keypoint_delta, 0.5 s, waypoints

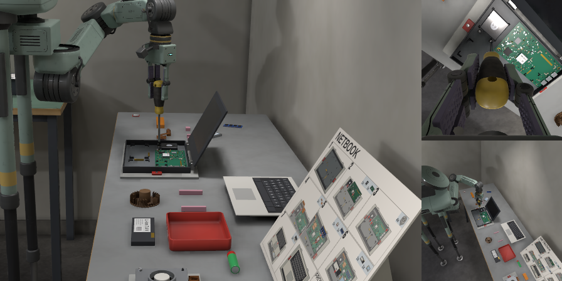R -137 401 1893, 0 100 0, 72 0 -69, 31. Base. Camera 592, 1 28 96, 100 -4 0

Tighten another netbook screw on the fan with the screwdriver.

R500506500518499502481500498 B500500500
